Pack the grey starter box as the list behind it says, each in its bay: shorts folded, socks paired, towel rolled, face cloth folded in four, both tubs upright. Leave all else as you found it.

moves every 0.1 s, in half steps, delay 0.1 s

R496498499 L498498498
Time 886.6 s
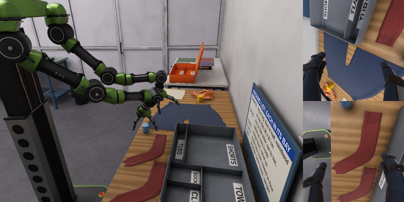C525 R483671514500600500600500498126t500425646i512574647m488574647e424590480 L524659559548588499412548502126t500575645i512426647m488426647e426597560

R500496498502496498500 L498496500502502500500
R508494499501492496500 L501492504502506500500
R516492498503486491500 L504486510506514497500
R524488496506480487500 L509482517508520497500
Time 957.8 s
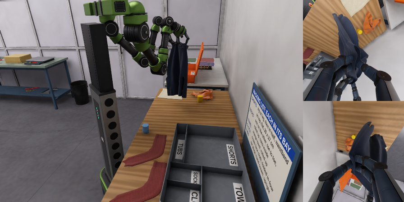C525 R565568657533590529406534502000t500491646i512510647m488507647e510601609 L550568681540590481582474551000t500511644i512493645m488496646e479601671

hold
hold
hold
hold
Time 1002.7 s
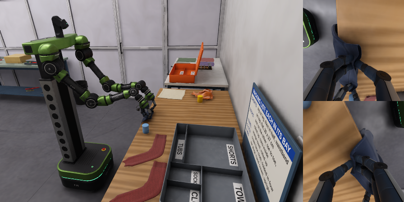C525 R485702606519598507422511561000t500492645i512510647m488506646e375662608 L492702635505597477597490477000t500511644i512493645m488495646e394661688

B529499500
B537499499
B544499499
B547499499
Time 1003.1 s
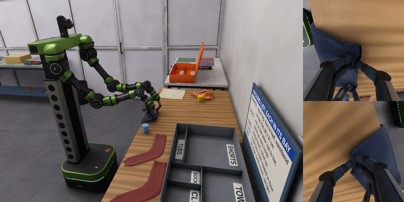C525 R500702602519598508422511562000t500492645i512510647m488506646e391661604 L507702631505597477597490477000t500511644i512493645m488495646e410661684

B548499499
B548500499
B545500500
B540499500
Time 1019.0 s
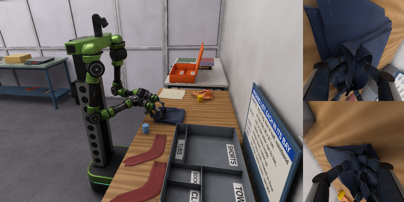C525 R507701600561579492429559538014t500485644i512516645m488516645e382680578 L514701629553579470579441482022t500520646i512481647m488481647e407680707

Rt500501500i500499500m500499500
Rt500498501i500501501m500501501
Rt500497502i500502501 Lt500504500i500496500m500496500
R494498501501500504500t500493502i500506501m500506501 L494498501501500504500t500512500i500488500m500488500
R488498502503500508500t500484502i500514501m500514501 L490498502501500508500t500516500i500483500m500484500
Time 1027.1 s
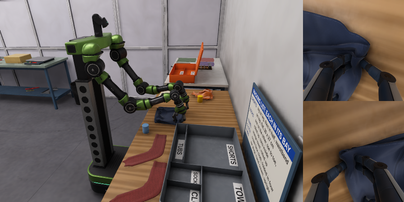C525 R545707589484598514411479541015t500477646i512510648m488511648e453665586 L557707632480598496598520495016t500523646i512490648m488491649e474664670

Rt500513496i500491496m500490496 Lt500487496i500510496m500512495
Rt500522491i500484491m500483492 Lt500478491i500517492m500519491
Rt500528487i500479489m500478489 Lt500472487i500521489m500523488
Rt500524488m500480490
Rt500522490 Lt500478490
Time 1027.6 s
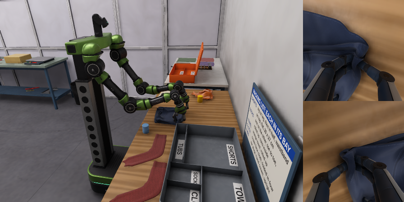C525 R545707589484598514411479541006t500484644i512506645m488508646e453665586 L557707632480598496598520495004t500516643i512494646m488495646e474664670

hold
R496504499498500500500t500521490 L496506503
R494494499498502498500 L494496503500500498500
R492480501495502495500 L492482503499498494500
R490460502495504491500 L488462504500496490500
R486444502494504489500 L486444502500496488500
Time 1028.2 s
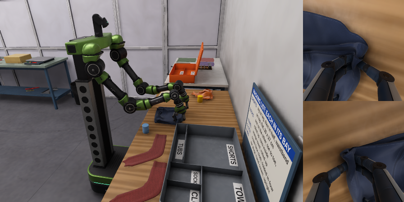C525 R544705589486598513411481542005t500484644i512506645m488507646e451666587 L557705632481598495598518496004t500515643i512494646m488495646e472665670

R482430503494504487500 L482430503500496486500
R480422503492504485500i500483492 L480424503500496484500
R479420505492502485500 L478420503499498482500
R479420505492502485500 L477420506501498482500
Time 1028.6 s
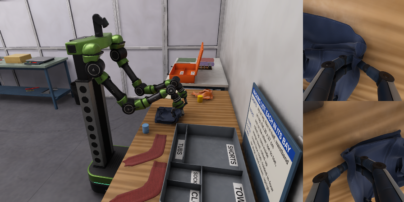C525 R542693590495599509411491545005t500484644i512506645m488506646e448668588 L554693632491599495600509498003t500515643i512494646m488495646e468667670

R477420506492500485500 L477420506501500484500
R477420506492500485500 L477420506500500484500
R475420506492500485500 L475420506500500484500
R475422506494500487500 L475422506500500484500
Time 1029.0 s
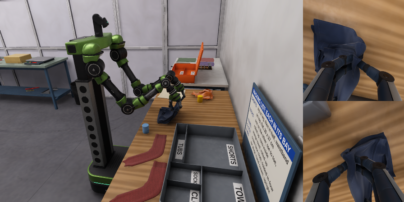C525 R538679591504600504411502545004t500484644i512506645m488506645e447669590 L551679633502600494600498499003t500515643i512494646m488496646e466668670

R473422506494500489500 L475422506500500486500
R473422506494500489500 L473422506500500488500
R473422506495500491500 L473422506500500490500
R472422504495500491500 L473422506500500490500
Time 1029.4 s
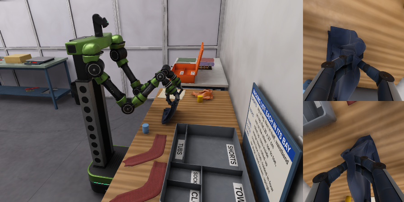C525 R534665592512599500411510545004t500484644i512506645m488506645e447668592 L547665634511599494599489499003t500515643i512494646m488496646e466668669

R472420504495500491500 L473422506500500490500
R473422506495500491500 L473422506500500490500
R473428506497500492500 L473428506501500492500
R477436506497500494500 L477436506501500492500
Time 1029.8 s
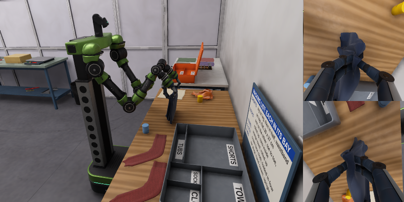C525 R529651593518598497412517544004t500484644i512506645m488506645e451666594 L542651635517598494598483499003t500515643i512494646m488496646e468666666

R480448503497500494500 L481448505
R484462502 L486462504501500496500
R490476502 L490476502
hold
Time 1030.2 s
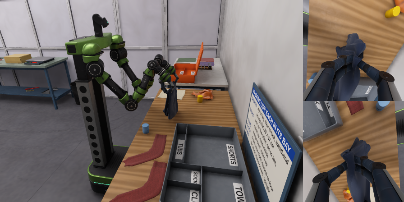C525 R527643593521598496412520544004t500484644i512506645m488506645e453664595 L539643636520598494598479498003t500516643i512494646m488496646e470664663

hold
hold
hold
hold
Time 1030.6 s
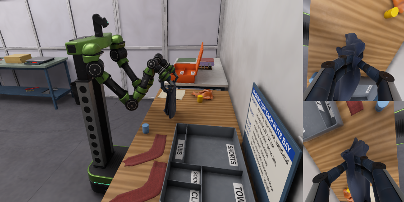C525 R526642594521598496412520544004t500484644i512506645m488506645e454663595 L539642636521598494598479498003t500516643i512494646m488496646e470664663

R498496500 L498496502
R498486500e500488500 L498486502e500488500
R498468500e498472500 L498470500e500470500
R496450501e500454500 L498450500e502454500
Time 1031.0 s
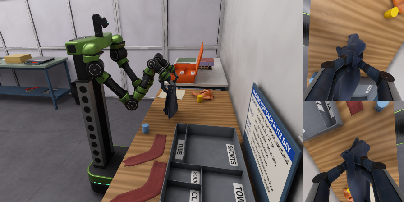C525 R527641594520598496412520544004t500484644i512506645m488506645e454661595 L539641636520598494598479498003t500516643i512494646m488496646e471662663

R496436501e506444501 L496438501e506444497
R496438499e506444501 L496438501e506444497
R498442498e504446501 L498442500e504446497
R498446498e502448500 L498444500e504448499
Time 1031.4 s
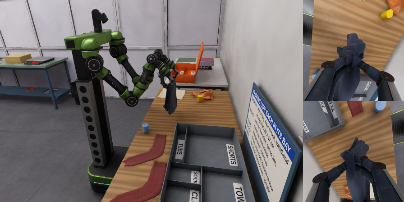C525 R526631594521598496412520544004t500484644i512506645m488506645e455652595 L539631636521598494598479498003t500516643i512494646m488496646e471652663

R498446500e500450500 L498446500e502448500
R498448500e498450500 L498450502e500450502
R496458501e492456499 L498458502e493456505
R496474501e490470498 L496474503e493470505
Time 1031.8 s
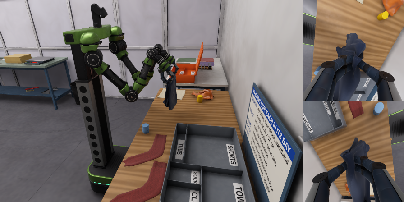C525 R527621594521598496412520544004t500484644i512506645m488506645e454643595 L539621636521598494598479498003t500516643i512494646m488496646e471643663

hold
hold
hold
hold
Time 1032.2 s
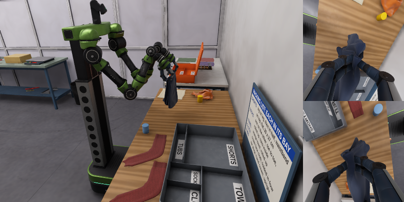C525 R526620594521598496412520544004t500484644i512506645m488506645e453641595 L539620636520598494598479498003t500516643i512494646m488496646e470641663

hold
hold
hold
L498498500
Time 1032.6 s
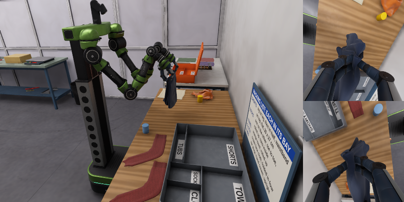C525 R526620594521598496412520544004t500484644i512506645m488506645e453641595 L539619636520598494598479498003t500516643i512494646m488496646e470641663

hold
hold
hold
hold
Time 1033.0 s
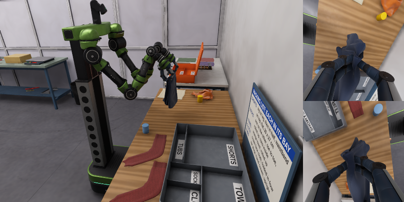C525 R526620594520598496412520544004t500484644i512506645m488506645e453641595 L539620636520598494598479498003t500516643i512494646m488496646e470641663

hold
hold
hold
hold
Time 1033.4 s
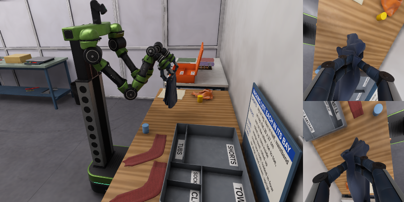C525 R526620594520598496412520544004t500484644i512506645m488506645e453641595 L539620636520598494598479498003t500516643i512494646m488496646e470641663

hold
hold
hold
hold
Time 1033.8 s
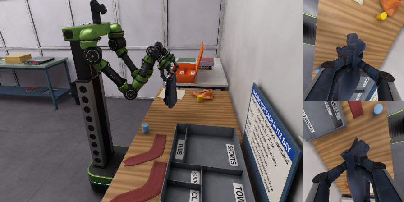C525 R526620594520598496412520544004t500484644i512506645m488506645e453641595 L539620636520598494598479498003t500516643i512494646m488496646e470641663

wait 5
B501499500
B503493500
B507485500
B512477500
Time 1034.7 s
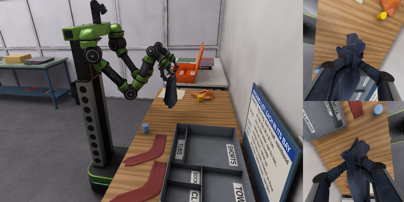C525 R527619592521598496412520544004t500484644i512506645m488506645e454641592 L540619634521598494598479498003t500516643i512494646m488496646e471641660

B516470500
B519462500
B522456499
R496498499500500498500 L496496499 B525451499
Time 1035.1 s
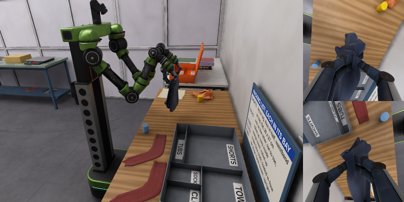C525 R532620573520598496412520544004t500484644i512506645m488506645e459641574 L544620615520598494598479498003t500516643i512494646m488496646e476641642

R496496499 B527447500
B528443500
B530440500
B531439499
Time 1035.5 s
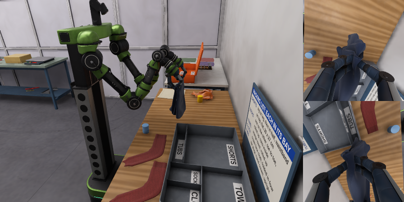C525 R538619546521598496413521544004t500484644i512506645m488506645e465641548 L551619588520598494598479498003t500516643i512494646m488496646e482641616

B531438499
B531439500
B530441500
B528444499
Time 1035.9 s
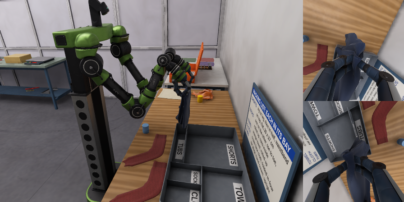C525 R545620516521598496413521544004t500484644i512505645m488506645e472641518 L558619558520598494598479498003t500516643i512494646m488496646e490641586

B526448499
B524453500
B521459500
B518465500
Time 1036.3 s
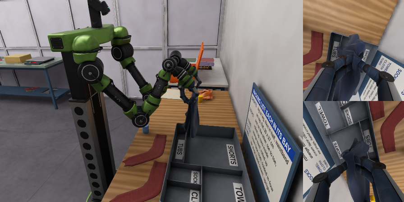C525 R551620493521598496413521544004t500484644i512505645m488506645e478641495 L564619535520598495598479498003t500516643i512494646m488496646e495641563

B514472500
B510479500
B506488500
hold
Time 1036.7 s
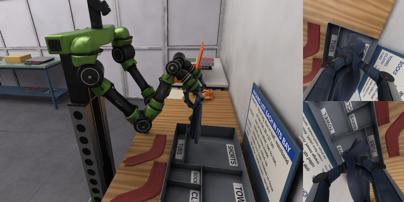C525 R553620482521598496413521544004t500484644i512505645m488506645e480641485 L566619524520598495598479498003t500516643i512494646m488496646e498641553

hold
hold
hold
hold
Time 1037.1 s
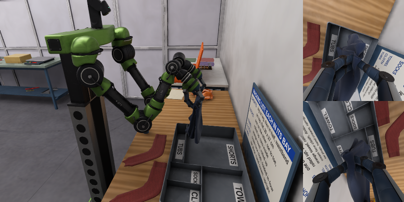C525 R553619484521598496413521544004t500484644i512505645m488506645e480641485 L566619526521598494598479498003t500516643i512494646m488496646e498641553

hold
hold
hold
hold
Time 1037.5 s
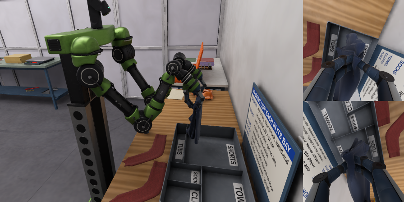C525 R554619483521598496413521544004t500484644i512505645m488506645e480641485 L566619525520598494598479498003t500516643i512494646m488496646e498641553

hold
hold
hold
hold
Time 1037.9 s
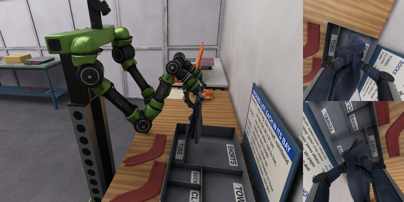C525 R553619483521598496413521544004t500484644i512505645m488506645e480641485 L566619525520598494598479498003t500516643i512494646m488496646e498641553

hold
hold
hold
L498498500
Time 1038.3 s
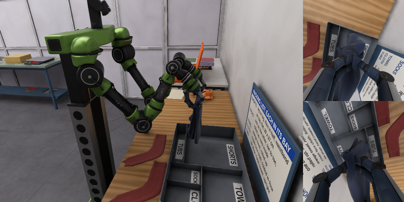C525 R553619483521598496413521544004t500484644i512505645m488506645e480641485 L566619525520598494598479498003t500516643i512494646m488496646e498641553

hold
hold
hold
hold
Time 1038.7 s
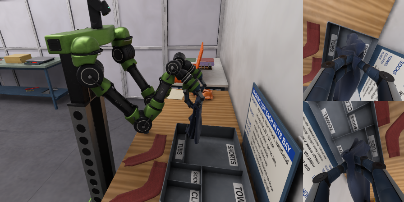C525 R553619483521598496413521544004t500484644i512505645m488506645e480641485 L566620525520598494598479498003t500516643i512494646m488496646e498641553

hold
hold
hold
hold
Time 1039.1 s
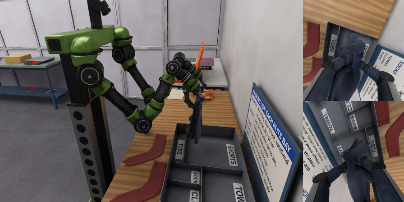C525 R553619483521598496413521544004t500484644i512505645m488506645e480641485 L566619525520598494598479498003t500516643i512494646m488496646e498641553

hold
hold
hold
hold
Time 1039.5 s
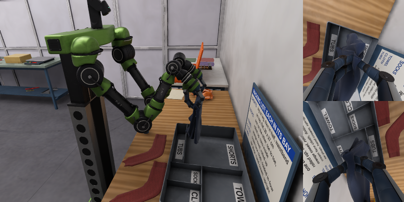C525 R553619483521598496413521544004t500484644i512505645m488506645e480641485 L566619525520598494598479498003t500516643i512494646m488496646e498641553

hold
hold
hold
hold
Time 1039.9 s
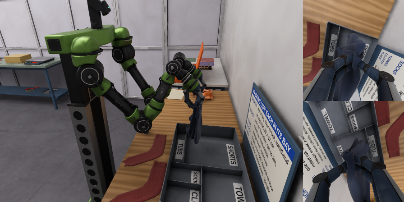C525 R553619483521598496413521544004t500484644i512505645m488506645e480641485 L566620525520598494598479498003t500516643i512494646m488496646e498641553

hold
R496506499500500502500 L496506501500500502500
R493516497502500502500 L494516499499500504500
R493528495505500503500 L493528497499500506500
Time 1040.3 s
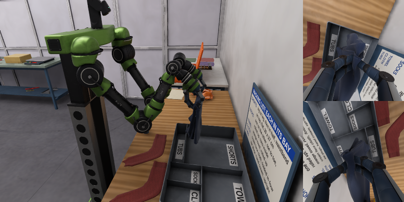C525 R553621483520598496413520544004t500484644i512505645m488506645e480642485 L566621525519598494598481498003t500516643i512494646m488496646e497641553

R491536493505500505500 L491536495497500507500
R489544492507500507500 L491544493497500509500
R486552490507500507500 L489552492497500509500
R486554490507500507500 L487554494498500510500
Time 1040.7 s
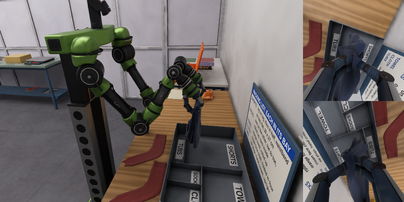C525 R552629482516599500412514545004t500484644i512505645m488506645e475645482 L565629524514599493599486498003t500515643i512494646m488496646e494644556

R483554493507500507500 L483554495498502510500
R479550497505502507500 L480552501497500509500
R474548502505502507500 L474550504499500508500
R471548507503500508500 L471548507499500508500
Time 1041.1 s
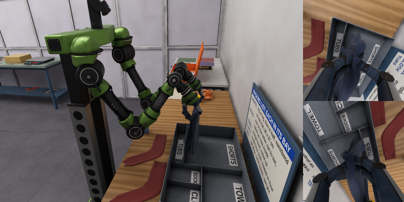C525 R549639481511599504412508546004t500484644i512505645m488506645e469649480 L562639523508599491600492498003t500515643i512494646m488496646e489648559

R473548506503500508500 L473548506499500508500
R483550505503500506500 L485550504
R496550501503500504500 L498550502501500504500
R514548496 L514550498
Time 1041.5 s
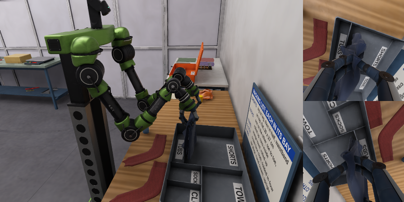C525 R545648482508600506411504546004t500484644i512506645m488506645e463652479 L559648524504600491600496498003t500515643i512494646m488496646e484651562

R525548492 L525546494
R535544490500500498500 L533542493500500498500
R537540490497500496500 L537540492499500496500
R539536492497500494500 L539538492501500494500
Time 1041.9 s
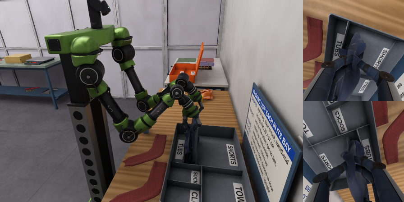C525 R551656480507600505411504546004t500484644i512506645m488506645e462652479 L564656523504600491600496498003t500515643i512494646m488496646e483651563

R539536490497500494500 L539538490501500494500
R539536490497500494500 L539536490501500494500
R539538490497500494500 L539538490499500494500
R539538490497500494500 L539538492499500494500
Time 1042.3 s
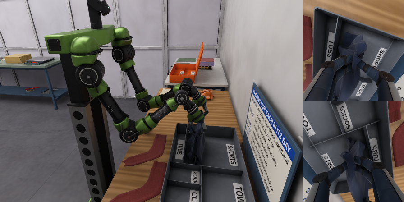C525 R559663479510599504411507545004t500484644i512506645m488506645e462652478 L572663521507599492600493497003t500515643i512494646m488496646e484651563

R539538490497502494500 L539538492501500494500
R539536490497502494500 L539536492501500494500
R539536492497500494500 L539536492501500494500
R539536492497500494500 L539536492501498494500
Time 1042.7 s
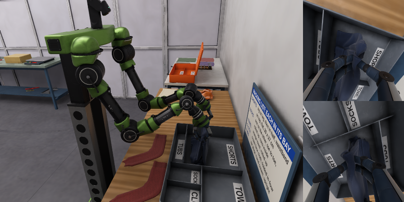C525 R566670477513599502412510546004t500484644i512506645m488506645e464651478 L579670519510599492599490497003t500515643i512494646m488496646e486650562

R539538490497500494500 L539538490501498494500
R539538490497500494500 L539538490501500494500
R539538490495500495500 L539536490499500494500
R541536490495500495500 L539536492499500492500
